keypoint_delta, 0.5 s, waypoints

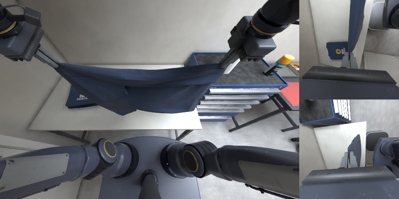R 270 231 304, 0 97 24, 0 24 -97, 5. L -347 231 306, 0 97 24, 0 24 -97, 4. Base. Head 0 57. Camera 1587, 0 84 54, 100 0 0

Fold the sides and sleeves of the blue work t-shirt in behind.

R500495497500501497500499505 L500495497500498504500500496 B500501500
